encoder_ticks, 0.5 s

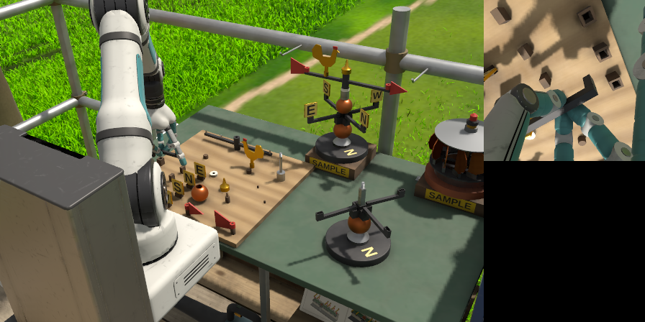R joints -39 39 95 0 45 33, 510 361 110, 0 0 -100, 99 11 0, 4, tips 0 -11 146, 100 -33 140, 6 8 146, -6 8 146, -95 -31 143. Torso joints 652. Base. Camera -421 -590 901, 68 49 -54, 56 -83 -5
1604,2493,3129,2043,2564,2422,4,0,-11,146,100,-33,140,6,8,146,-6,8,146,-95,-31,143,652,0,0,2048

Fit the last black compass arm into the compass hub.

1748,2350,3269,2049,2571,1911,0,0,4,136,100,-32,141,-2,-4,137,2,-4,137,-95,-31,143,652,0,0,2048
